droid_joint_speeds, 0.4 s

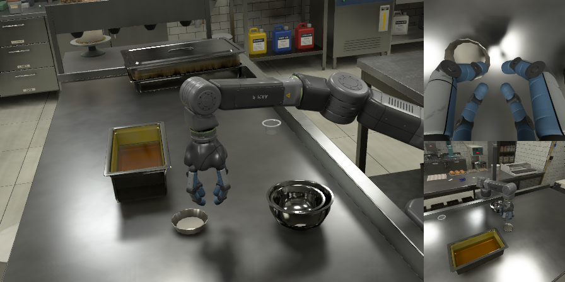R joints 36 68 83 50 112 -100 68, 639 -94 82, -1 0 -100, -60 80 1, 34, tips 0 -25 147, 25 0 147, 0 25 147, -25 0 146. Camera 775 889 684, -14 -90 -42, -98 18 -7

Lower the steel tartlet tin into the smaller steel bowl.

[-0.03, 0.01, -0.01, -0.04, -0.01, 0.00, -0.02, 0.77, 0.000, 0.000, 0.000, 0.000, 0.000, 0.000, 0.000, 0.000, 0.000, 0.000, 0.000, 0.000]
